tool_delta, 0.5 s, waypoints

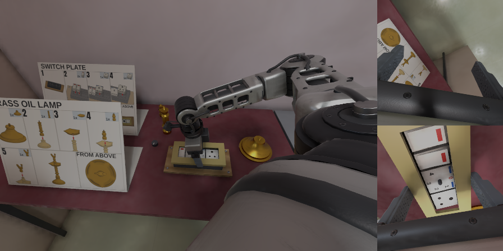R 41 465 344, 23 97 7, 7 -9 99, 91. L -362 70 -7, 0 100 0, -72 0 -70, 110. Base. Head -44 44. Camera 531, 0 69 72, 100 0 0

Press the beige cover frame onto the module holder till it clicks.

R499502504500503500490 L500500500 B500500500 E501500
